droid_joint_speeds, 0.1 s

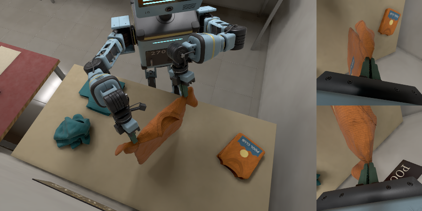R joints 121 28 -73 54 -98 90 -98, 678 -256 458, 44 13 -89, 73 53 43, 3. L joints 135 8 -88 84 91 -100 18, 502 7 458, 43 12 -89, 73 53 43, 3. Torso joints 480. Base. Camera 935 -174 1239, -45 5 -89, 18 98 -3

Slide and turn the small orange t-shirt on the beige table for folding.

[-0.03, -0.20, 0.01, -0.29, -0.09, -0.28, 0.07, 0.99, -0.07, 0.13, -0.09, -0.11, -0.32, 0.17, -0.39, 0.98, 0.000, 0.000, 0.000, 0.00]
